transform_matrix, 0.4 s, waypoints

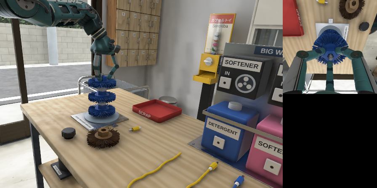R 599 172 189, 0 0 -100, -88 48 0, 34, tips 0 -24 152, 23 13 153, -23 13 153. Base. Camera 182 -497 366, 66 69 -30, 73 -68 7
matrix: -0.475 -0.880 0.002 0.599 -0.880 0.475 0.003 0.172 -0.004 -0.001 -1.000 0.189; gripper: 0.034; thumb: 0.000 -0.024 0.152; index: 0.023 0.013 0.153; middle: -0.023 0.013 0.153
base: 0.000 0.000 0.000

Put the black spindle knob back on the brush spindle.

matrix: -0.475 -0.880 0.002 0.592 -0.880 0.475 0.003 0.164 -0.004 0.000 -1.000 0.239; gripper: 0.060; thumb: 0.000 -0.038 0.152; index: 0.033 0.019 0.152; middle: -0.032 0.019 0.152
